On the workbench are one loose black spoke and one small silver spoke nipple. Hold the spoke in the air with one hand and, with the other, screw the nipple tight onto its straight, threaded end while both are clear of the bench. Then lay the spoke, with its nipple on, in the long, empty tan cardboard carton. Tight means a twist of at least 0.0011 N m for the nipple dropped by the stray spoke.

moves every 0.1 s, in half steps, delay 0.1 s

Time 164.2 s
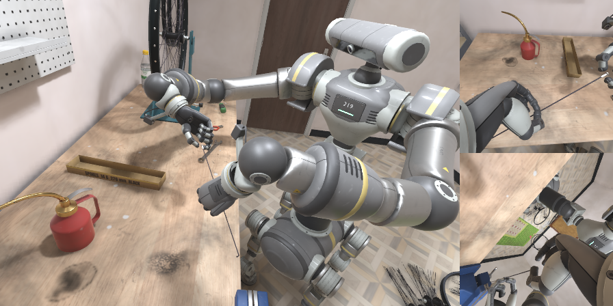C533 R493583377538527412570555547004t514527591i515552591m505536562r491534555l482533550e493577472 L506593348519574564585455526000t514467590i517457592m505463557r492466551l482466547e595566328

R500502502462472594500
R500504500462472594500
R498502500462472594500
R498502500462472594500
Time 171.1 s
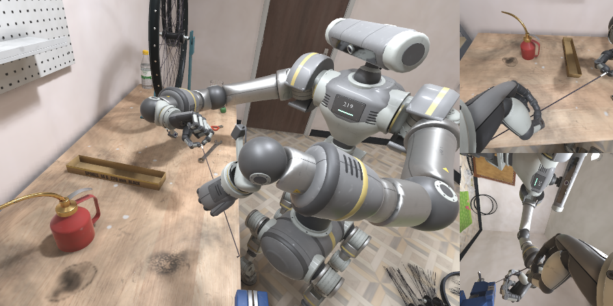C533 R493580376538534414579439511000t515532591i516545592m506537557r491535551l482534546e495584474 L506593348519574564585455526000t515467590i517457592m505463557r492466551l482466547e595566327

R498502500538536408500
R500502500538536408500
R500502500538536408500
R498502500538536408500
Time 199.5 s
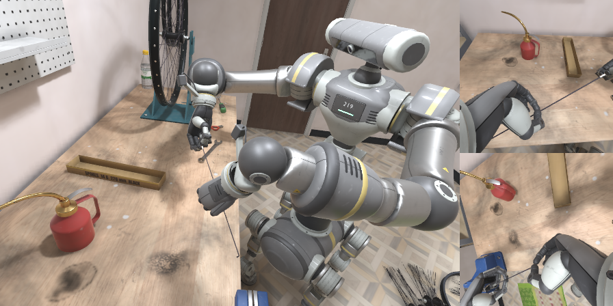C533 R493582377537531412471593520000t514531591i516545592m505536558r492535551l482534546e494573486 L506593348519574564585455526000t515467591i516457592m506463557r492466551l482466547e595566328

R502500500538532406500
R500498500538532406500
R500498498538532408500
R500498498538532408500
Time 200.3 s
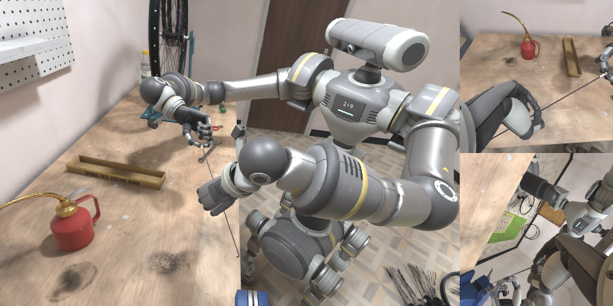C533 R493581377537532413590511543000t514531591i516545592m505536558r492535551l482534546e493579469 L506593348519574564585455526000t515467591i516457592m506463557r492466551l482466547e595566328

R498498498536532405500e513526527
R498500500536534405500
R498500502538534406500
R500500500538532406500
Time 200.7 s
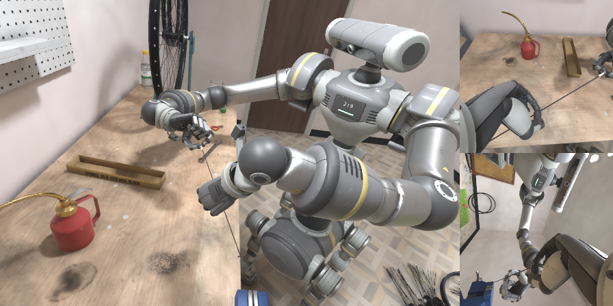C533 R493581376538531413578438512000t514531591i516545592m505536558r492535551l482534546e496585474 L506593348519574564585455526000t515467591i516457592m506463557r492466551l482466547e595566328

R500502500536532407500 Lt499498499i500503498
R498502500536534407500
R498500500536534405500
R498502500536534405500
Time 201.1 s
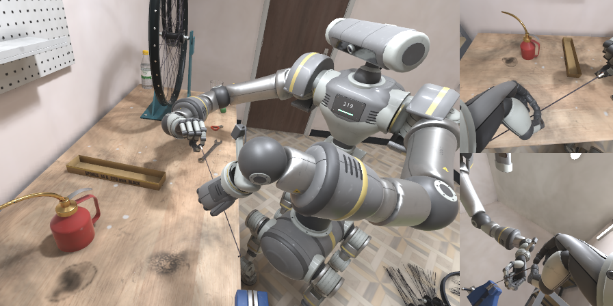C533 R493581376538531413516405473000t514531591i516545592m505536558r492535551l482534546e500588488 L506593348519574564585455526000t514467591i516457592m506463557r492466551l482466547e595566328

R498502500538534408500
R498502502538534408500
R500504502538534406500
R500504502529526429500
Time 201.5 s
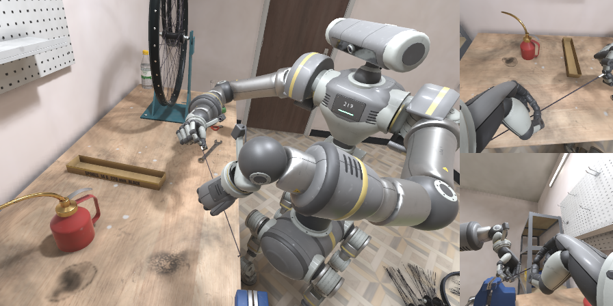C533 R492582376538530413444432452000t514531591i516545592m505536558r492535551l482534546e504587500 L506593348519574564585455526000t514467591i516457592m506463557r492466551l482466547e595566328

R500502500513512468500
R498502500504504493500
hold
hold
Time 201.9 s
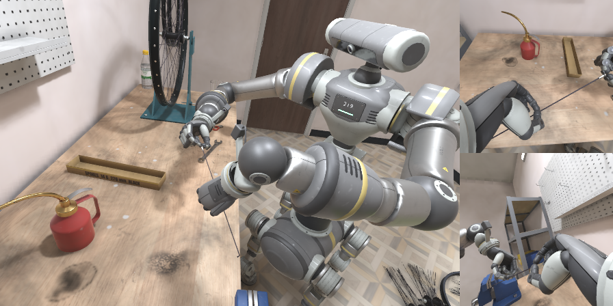C533 R493582377538531413426453452000t514531591i516545592m505536558r492535551l482534546e506589502 L506593348519574564585455526000t514467591i516457592m506463557r492466551l482466547e595566328

R498498500t500501499i500499499
Rt499500500i500499500
Rt500499500i500501500
Rt500499500
Rt501498500i500502500
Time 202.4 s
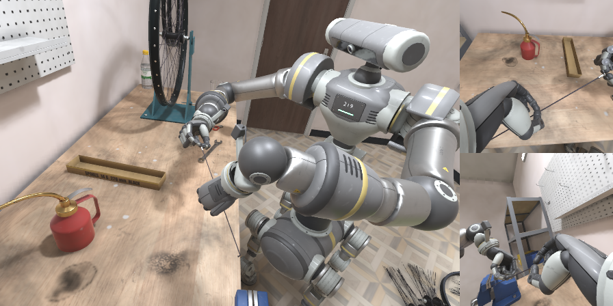C533 R492582376537531413426453452000t514530591i516545592m505536558r492535551l482534546e506589502 L506593348519574564585455526000t514467591i516457592m506463557r492466551l482466547e595566328

Rt500497500i499505500m500500501r500500501l500500501
Rt500496500i499507500m500500502r500499502
Rt500498500m500499503r500499503l500500501
Ri500503500m500500502l500500501
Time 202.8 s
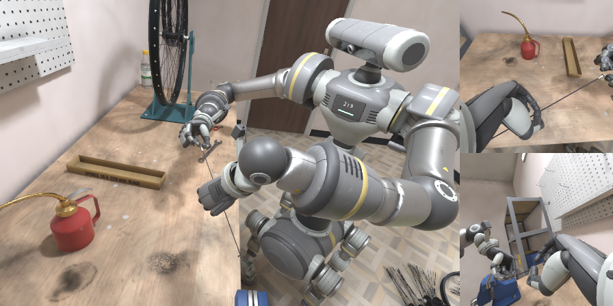C533 R492582376537531413426453452003t514527591i515549592m505536559r492534552l482534547e506588502 L506593348519574564585455526000t514467591i516457592m506463557r492466551l482466547e595566328

Rt500501500m500500502r500500502l500500501
Rl500500501
Rr500500501l501499502
R500500500492492521500m500501501
R500498498475478560500l500500501
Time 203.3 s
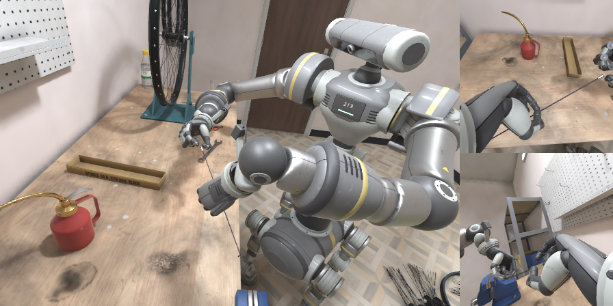C533 R492582376537531413426453452005t514527591i515552592m505536562r492534555l482534549e506588502 L506593348519574564585455526000t514467591i516457592m506463557r492466551l482466547e595566328

R498496498465470587500l500500501
R498498500462468592500
R502498500462466594500
R504498501464466595500
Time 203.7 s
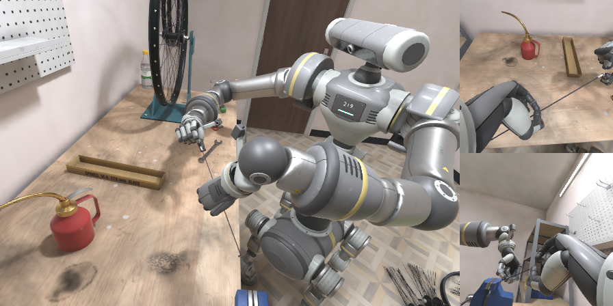C533 R492581376537531412475412459005t514527591i515552592m505537562r492534555l482533550e502586497 L506593348519574564585455526000t514467591i516457592m506463557r492466551l482466547e595566328

R504498501464466593500
R504498501462466592500
R504500501462466594500
R504500501464466595500
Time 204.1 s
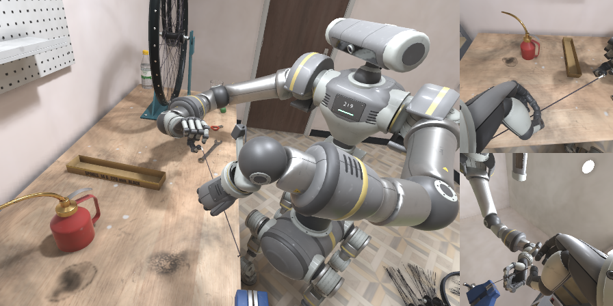C533 R493581376537531412549413491005t514527591i515552592m505537562r492534555l482533550e498587484 L506593348519574564585455526000t514467591i516457592m506463557r492466551l482466547e595566328

R504500501464466595500
R502500500464466593500
R502500500464466593500
R502500502464466595500
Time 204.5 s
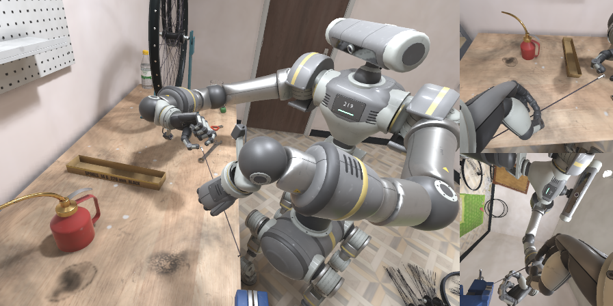C533 R493581376538531413591470529005t514527591i515552592m505537562r492534555l482533550e494582471 L506593348519574564585455526000t514467591i516457592m506463557r492466551l482466547e595566328

R502500502464468595500
R502502502462468594500
R502502502462466594500
R500502500464468595500
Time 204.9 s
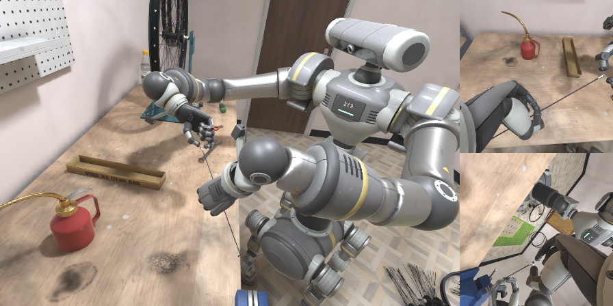C533 R494581377537531413575546548005t514527591i515552592m505537562r492534555l482533550e492576470 L506593348519574564585455526000t514467591i516457592m506463557r492466551l482466547e595566328

R500502500462468592500
R500502502462466592500
R498502502464468595500
R498502500462468594500
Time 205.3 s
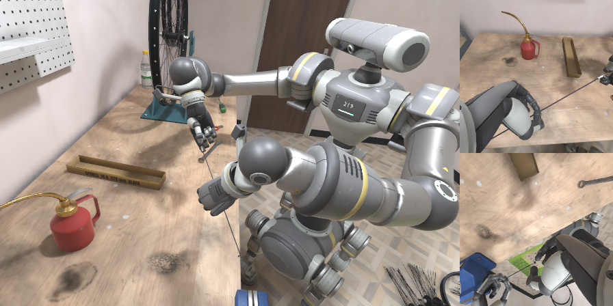C533 R494582377538531413511592537005t514527591i515552592m505537562r492534555l482533550e493574477 L506593348519574564585455526000t514467591i516457592m506463557r492466551l482466547e595566328

R498502500462468594500e514496560
R496502501462468594500
R498500500464468593500
R498500500462468592500
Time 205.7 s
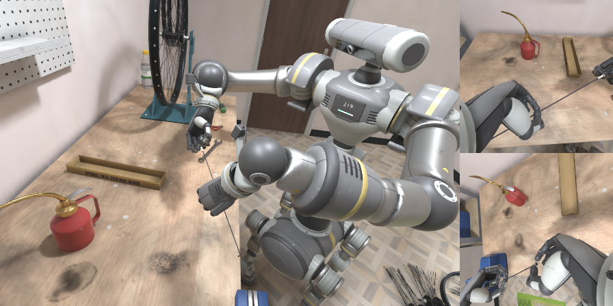C533 R493582377537531412439579502005t514527591i515552592m505537562r492534555l482533550e495573490 L506593348519574564585455526000t514467591i516457592m506463557r492466551l482466547e595566327

R496500499462468594500
R496498499462468594500
R498498500471474571500
R500500500487488534500
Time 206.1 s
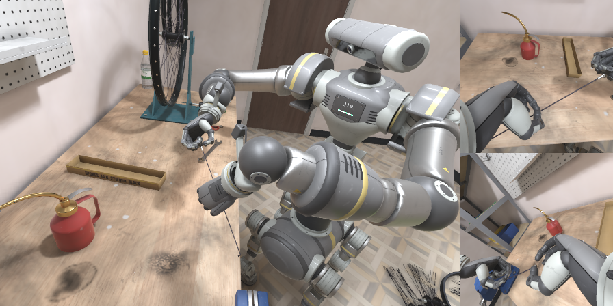C533 R493582377537531412407516467005t514527591i515552592m505537562r492534555l482533550e500575501 L506593348519574564585455526000t514467591i516457592m506463557r492466551l482466547e595566327

hold
R500498498498500500500
hold
hold
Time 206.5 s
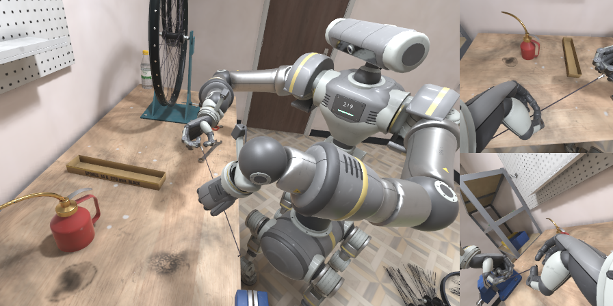C533 R493582377537531412408500461005t514527591i515552592m505537562r492534555l482533550e501576502 L506593348519574564585455526000t514467591i516457592m506463557r492466551l482466547e595566327

R498504502t500501500i500498500
R500508502t500504500i500494500
hold
R500502500t500504500i501494500
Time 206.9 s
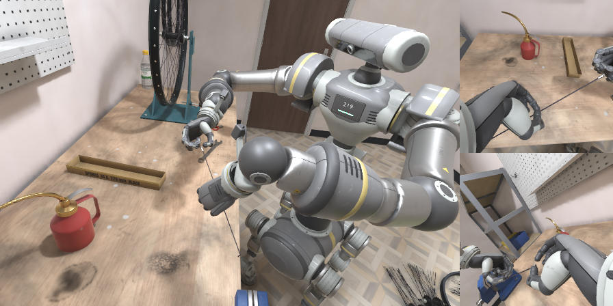C533 R493583377537531412408500461003t514528591i515550592m505537562r492534555l482533550e501577503 L506593348519574564585455526000t514467591i516457592m506463557r492466551l482466547e595566327

Rt500503500i501494499
Rt500503500
Rt500500499i500498499l500500499
Rt500501498i500498498m500500498r500500498l500500498
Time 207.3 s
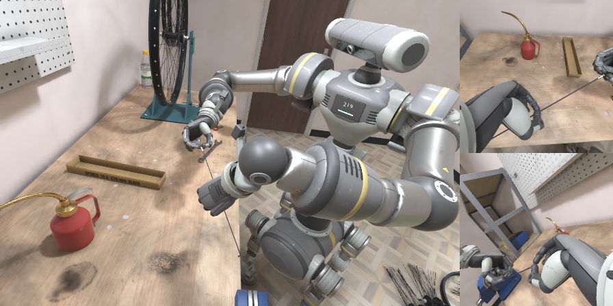C533 R493583377537530412408500461000t514531591i516545593m505537562r492534555l482533550e502577503 L506593348519574564585455526000t514467591i516457592m506463557r492466551l482466547e595566327

Rt501502498m500500497
R500500500504502493500t501504498i501497498r500500498l500500498
R498500500516514461500m500500497r500501498l500500498
R500500500530528425500
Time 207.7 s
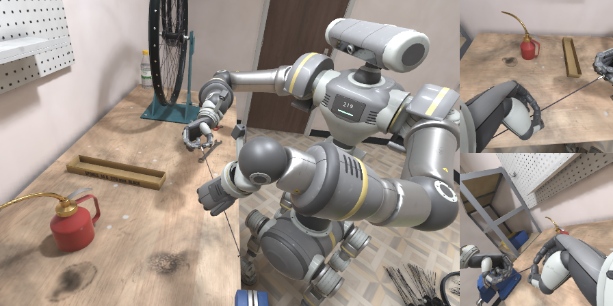C533 R493583377538531412408503461000t515531590i516545592m505537560r492534553l482533548e501576502 L506593348519574564585455526000t514467591i516457592m506463557r492466551l482466547e595566327

R504500501538532408500e478482461
R504502501538532406500
R504500501538532406500
R504500501538532406500
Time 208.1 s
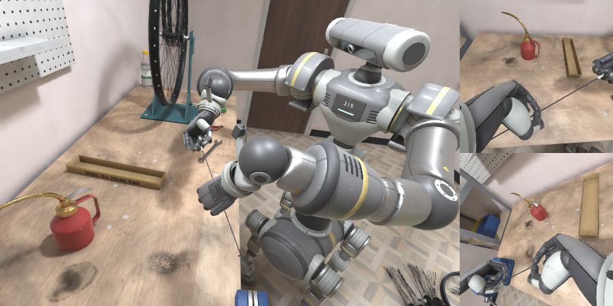C533 R493583377537530412425565491000t515531591i516545592m505537558r492535552l482533547e497573494 L506593348519574564585455526000t514467591i516457592m506463557r492466551l482466547e595566328

R502498500538532406500
R502498500538532406500
R502498500538532406500
R502500500538532406500
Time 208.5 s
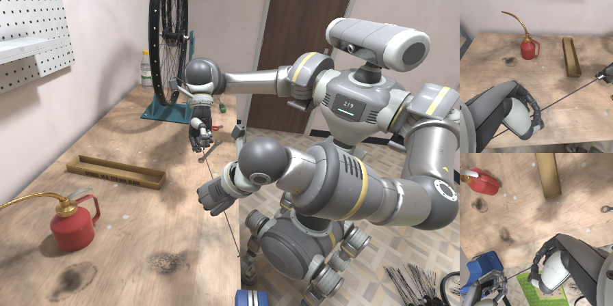C533 R493583377537531412489595529000t515531591i516545592m505537558r492535552l482533547e493573481 L506593348519574564585455526000t514467591i516457592m506463557r492466551l482466547e595566328

R500498498538532406500
R500498500538532406500
R500498500538532408500e499512477
R500500500538534408500
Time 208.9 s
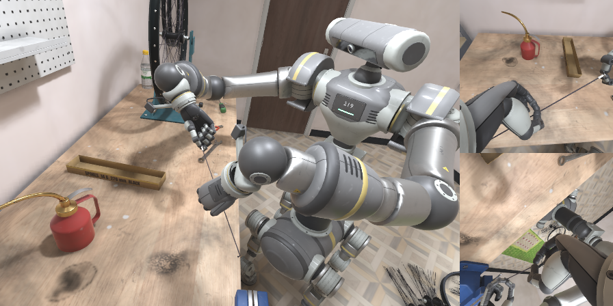C533 R494582377538532413560563549000t515531591i516545592m505537558r492535552l482533547e492576471 L506593348519574564585455526000t514467591i516457592m506463557r492466551l482466547e595566328

R498498498536534405500
R498498500536532405500
R500498500538532408500
R498500500538534408500
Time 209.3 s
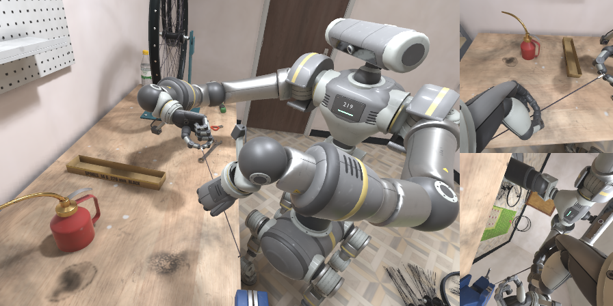C533 R493582377538532413592492537000t515531591i516545592m505537558r492535552l482533547e494581470 L506593348519574564585455526000t514467591i516457592m506463557r492466551l482466547e595566327

R498500500536534405500
R498500500536534405500
R498500500536532405500
R498500500536532405500
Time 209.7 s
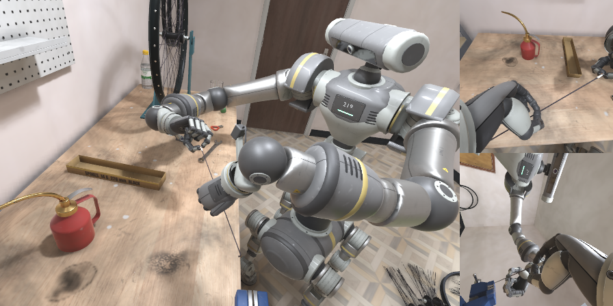C533 R493582376538532413566425501000t515531591i516545592m505537558r492535552l482533547e497588479 L506593348519574564585455526000t514467591i516457592m506463557r492466551l482466547e595566327

R498502500538534408500
R500502502538534408500
R500502502536534405500
R498502500536534405500
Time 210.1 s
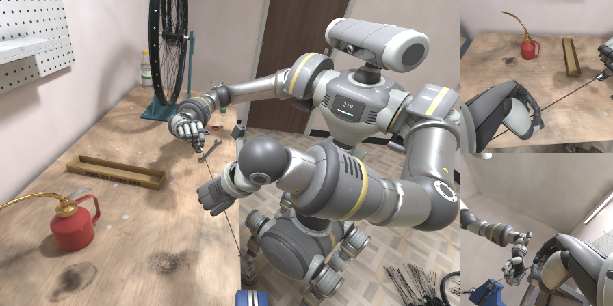C533 R493582376538531413498406465000t515531591i516545592m505537558r492535552l482533547e502588494 L506593348519574564585455526000t514467591i516457592m506463557r492466551l482466547e595566327

R498502500538534408500
R498504502537532414500 Lt501498499
R500504502521520447500
R500502500508506483500
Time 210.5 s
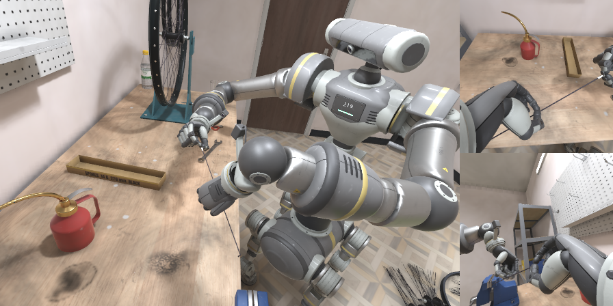C533 R493583377538531413432446451000t515531591i516545592m505537558r492535552l482533547e506588502 L506593348519574564585455526000t514467591i516457592m506463557r492466551l482466547e595566328

hold
R498500500
Rt501503499i500498500r500500499
Rt500501500i500499500r500500499
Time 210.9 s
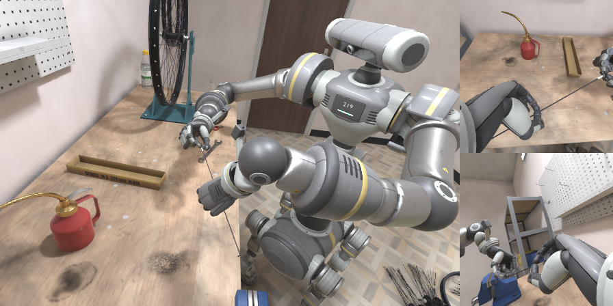C533 R493583377538531413426453451000t515531591i516545592m505537558r492535552l482533547e506589503 L506593348519574564585455526000t514467591i516457592m506463557r492466551l482466547e595566327

Rt500499500i500501500r500500501
Rr500500501
Rt500499500i500502500
Rt500497500i499505500m500500501r500500501l500500501
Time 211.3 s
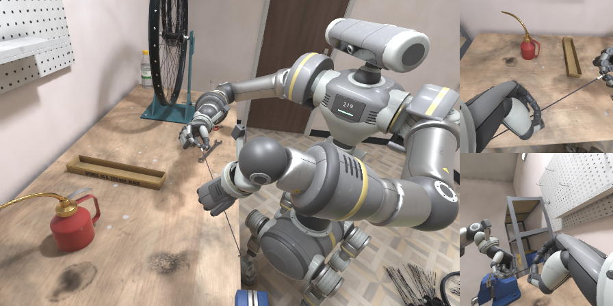C533 R492583377538531413427453451000t515530591i516545592m505537558r492534552l482533547e506589503 L506593348519574564585455526000t514467591i516457592m506463557r492466551l482466547e595566327

Rt500496500i499506500m500500503r500500502
Rm500500504l500500501
Rt500499500l500500501
Rr500499502l500500502
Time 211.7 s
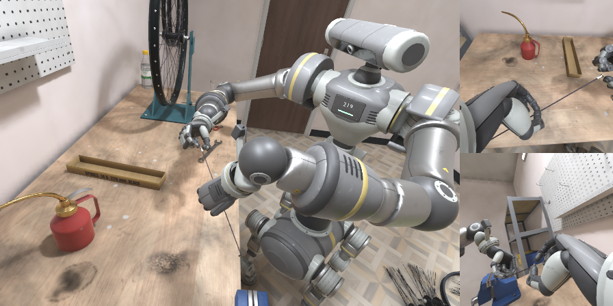C533 R492583377538531413427453451004t515527591i515551592m505537560r492534554l482533548e506589502 L506593348519574564585455526000t514467591i516457592m506463557r492466551l482466547e595566327

Rm500500501
hold
R500500500497498505500
R498498500484486539500
R498496498470474575500
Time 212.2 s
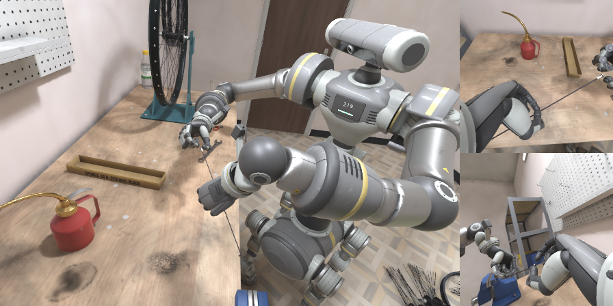C533 R492583377538531413428451451005t515527591i515552592m505537562r492533555l482533550e506589502 L506593348519574564585455526000t514467591i516457592m506463557r492466551l482466547e595566327

R498498500462468592500
R502500500462466594500
R504498501462466594500
R502498500462466594500
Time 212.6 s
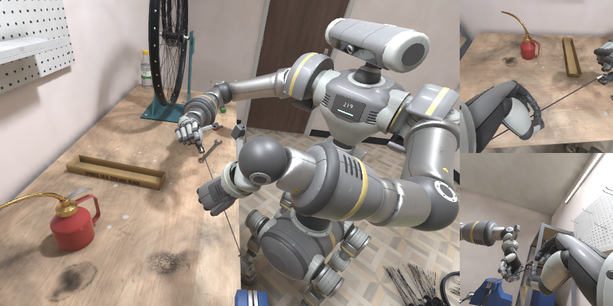C533 R492582376538531413485409462005t515527591i515552592m505537562r492533555l482533550e502587496 L506593348519574564585455526000t514467591i516457592m506463557r492466551l482466547e595566327

R502498500464466593500
R504498501464466593500
R504500501462466594500
R504500501462466594500
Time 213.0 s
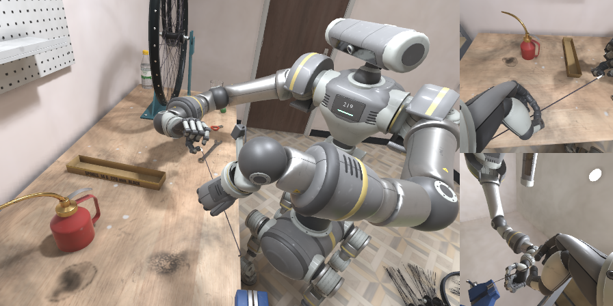C533 R493582376538531413557418495005t515527591i515552592m505537562r492533555l482533550e498587482 L506593348519574564585455526000t514467591i516457592m506463557r492466551l482466547e595566327

R504500501464466593500
R504500501464468593500
R504500501464468595500
R502500502464466595500
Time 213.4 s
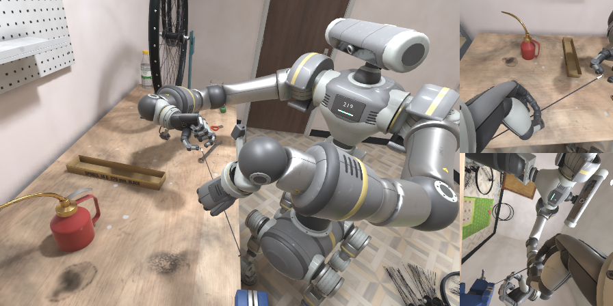C533 R493582377538531413592479532005t515527591i515552592m505537562r492533555l482533550e494582471 L506593348519574564585455526000t514467591i516457592m506463557r492466551l482466547e595566327

R502502502464466595500
R500502500462468594500e495470515
R500500502462468594500
R500502502464468593500
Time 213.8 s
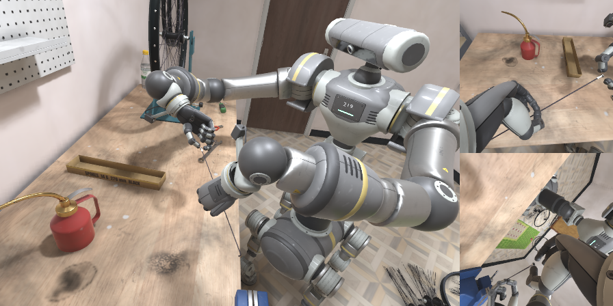C533 R494583377537531413568554549005t515527591i515552592m505537562r492533555l482533550e492576471 L506593348519574564585455526000t514467591i516457592m506463557r492466551l482466547e595566328

R500504500464468593500
R498502500462466594500
R498500502462466594500
R498502502462468594500
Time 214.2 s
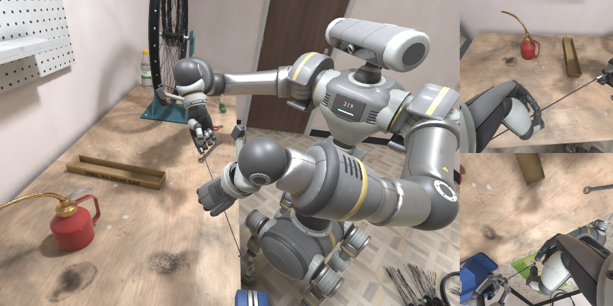C533 R493583377537531413501594534005t515527591i515552592m505537562r492533555l482533550e493573479 L506594348519574564585455526000t514467591i516457592m506463557r492466551l482466547e595566328

R498502500462468594500
R498502500464468593500
R496500499464468593500
R496500499462468594500
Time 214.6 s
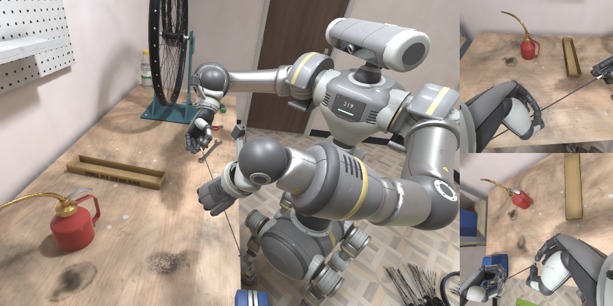C533 R493583377537531413433574498005t515527591i515552592m505537562r492533555l482533550e496574492 L506593348519574564585455526000t514467591i516457592m506463557r492466551l482466547e595566328

R496498499460468594500
R498498500463470586500e519508535
R500500500479480553500
R500500500492492519500
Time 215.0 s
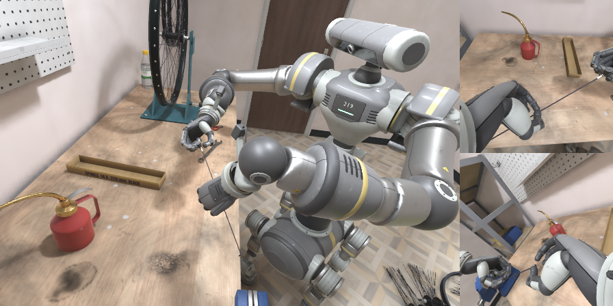C533 R492583377537531412407509464005t515527591i515552592m505537562r492533555l482533550e501575502 L506593348519574564585455526000t514467591i516457592m506463557r492466551l482466547e595566328

hold
hold
hold
hold
Rt500501500i500497500
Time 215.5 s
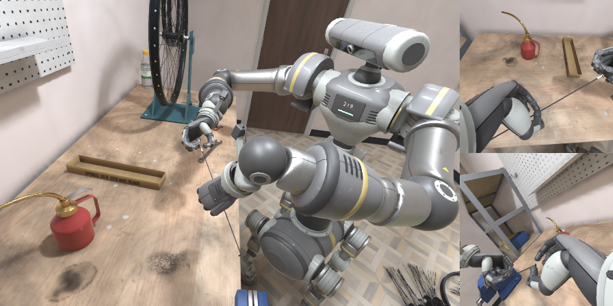C533 R493583377538530413408500460005t515527591i515552592m505537562r492533555l482533550e501576503 L506593348519574564585455526000t514467591i516457592m506463557r492466551l482466547e595566328

R500502500t500505500i500494500
hold
Ri501494499
Rt500503500i501495499
Rt500499499i500499499
